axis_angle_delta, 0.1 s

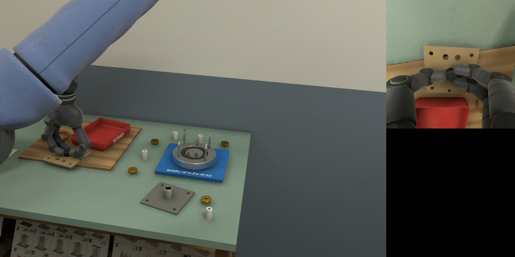R 501 -334 19, 3 5 -100, 54 84 6, 13, tips 0 -20 158, 15 15 160, -15 15 160. Base. Camera -600 -508 620, 89 -17 -43, -17 -98 4

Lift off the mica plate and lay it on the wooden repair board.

position: 0.0 0.0 0.0; rotation: -0.73 0.69 -0.01 0.2; gripper: 0.0; thumb: 0.0 0.4 -0.1; index: 0.0 -0.5 -0.3; middle: 0.0 -0.5 -0.2
base: 0.0 0.0 0.0
